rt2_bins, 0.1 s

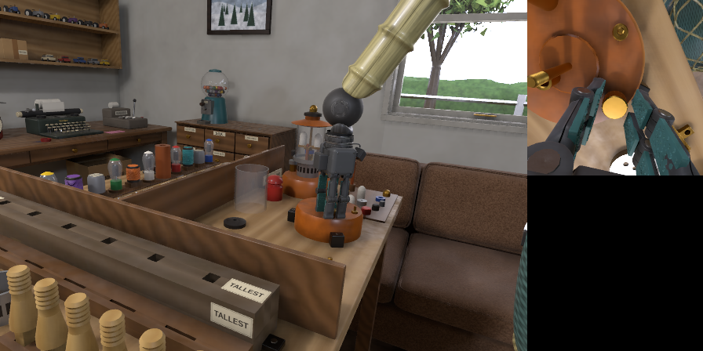R 562 21 77, 1 1 -100, -84 54 0, 35. Camera 170 701 358, 64 -72 -27, -74 -68 5

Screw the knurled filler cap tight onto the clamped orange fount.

0 127 128 128 128 128 165 174
